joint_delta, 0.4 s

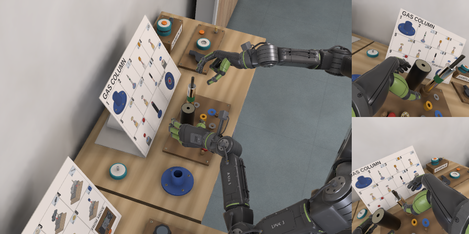R joints 41 41 -42 108 27 -56 99, 594 -140 206, 39 68 -62, 87 -50 0, 47, tips 15 16 124, 24 77 125, 6 78 125, -10 40 66, -21 39 59. L joints 34 21 -58 97 -12 -51 126, 580 -2 106, 49 -70 -52, -83 -55 -5, 80, tips 15 1 124, 20 -95 126, 3 -93 125, -13 -92 122, -27 -90 109. Torso joints 412. Base. Camera 153 937 1427, 28 -56 -78, -87 -49 4

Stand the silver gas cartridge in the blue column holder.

Rt500500500i500500500m500500500r500500500l500500500 L509518490522511487508499t500500500i501502500m500500500r500498500l499495498
